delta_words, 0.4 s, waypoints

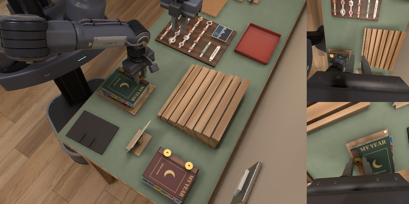R -58 775 544, 0 100 0, -73 0 -68, 24. L 74 564 585, 1 100 0, 85 0 -53, 18. Base. Camera 1654, -1 87 49, 100 1 0

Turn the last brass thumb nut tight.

R right 0 cw 52 close 23 L right 0 B500500500
